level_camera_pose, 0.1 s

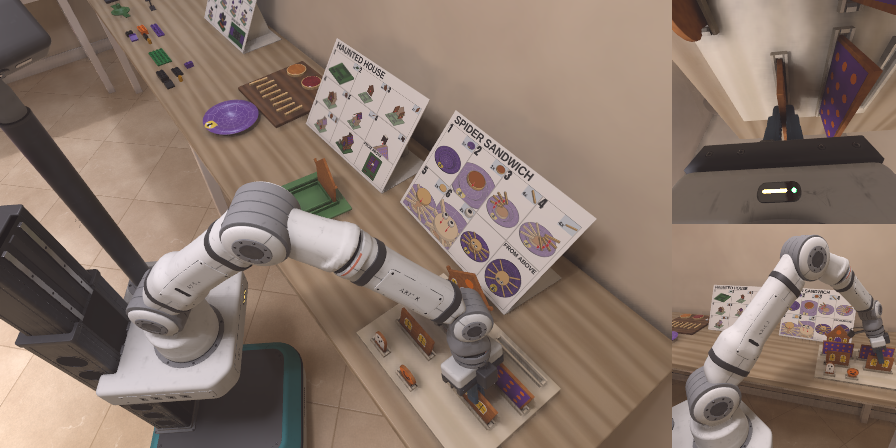R 231 854 242, 21 93 -31, 82 0 57, 6. Base. Camera 912, -4 78 62, 100 5 0
R558713311521593469582500557006 B500500500

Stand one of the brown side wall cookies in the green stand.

R557711311521593469582500557000
